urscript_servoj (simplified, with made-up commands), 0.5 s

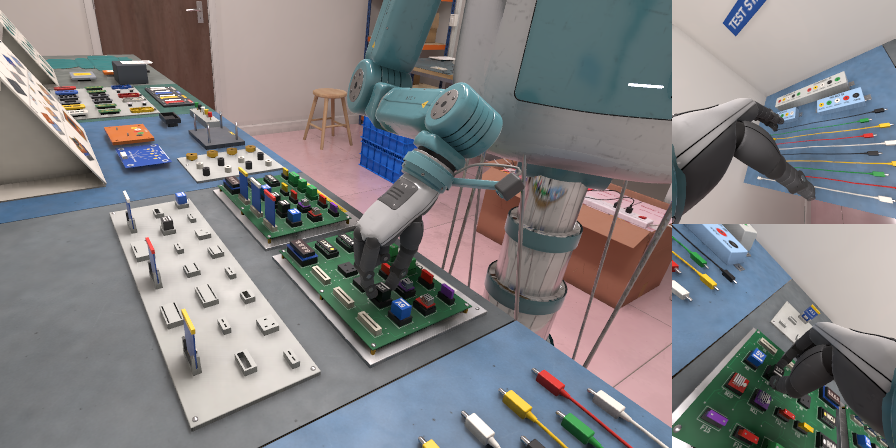R joints 1 19 -36 113 -22 -90 73, 363 -194 37, 0 -1 -100, 82 -58 1, 7, tips 14 31 124, 16 61 125, 6 45 63. L joints 71 32 -64 114 42 -98 67, 491 113 307, 0 0 -100, -100 0 0, 96, tips 15 12 123, 21 -106 124, 4 -106 125. Torso joints 427. Base. Camera 801 -82 356, -82 -33 -47, -40 91 5
right: servoj([0.0206, 0.3256, -0.6340, 1.9750, -0.3849, -1.5704, 1.2688])
right: rq_move(237)
right: set_thumb([0.014, 0.031, 0.124])
right: set_index([0.016, 0.061, 0.125])
right: set_middle([0.006, 0.045, 0.063])
left: servoj([1.2405, 0.5512, -1.1141, 1.9817, 0.7320, -1.7035, 1.1636])
left: rq_move(0)
left: set_thumb([0.015, 0.012, 0.123])
left: set_index([0.021, -0.106, 0.124])
left: set_middle([0.004, -0.106, 0.125])
set_torso([0.427])
set_base([0.000, 0.000, 0.0000])

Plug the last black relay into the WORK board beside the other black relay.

right: servoj([0.0063, 0.4105, -0.5691, 2.0998, -0.3037, -1.6232, 1.2228])
right: rq_move(218)
right: set_thumb([0.015, 0.027, 0.124])
right: set_index([0.015, 0.067, 0.125])
right: set_middle([0.007, 0.043, 0.072])
set_base([0.000, 0.000, 0.0001])
